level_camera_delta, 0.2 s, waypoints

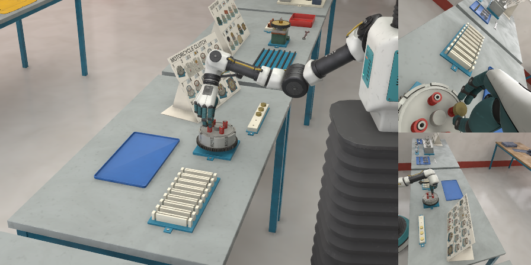R 48 927 1845, 0 100 0, -31 0 -95, 26, tips 15 26 125, 23 67 126, 7 67 126, -10 40 66, -21 39 60. Base. Camera 1054, 0 47 88, 100 -1 0

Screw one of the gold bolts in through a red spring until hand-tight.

R502500500500499500499t500500500m500500500r500500500l500500500 B500500500
